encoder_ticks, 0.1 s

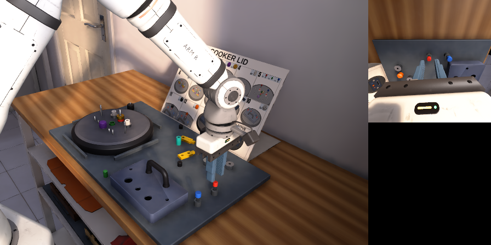R joints 39 31 105 1 44 67, 467 -327 83, 1 0 -100, -96 28 -1, 26. Torso joints 502. Base. Camera -113 -517 557, 79 38 -48, 45 -89 3
2491,2398,3246,2054,2546,2811,26,502,0,0,2048

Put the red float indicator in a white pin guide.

2491,2409,3245,2054,2536,2805,26,502,0,0,2048
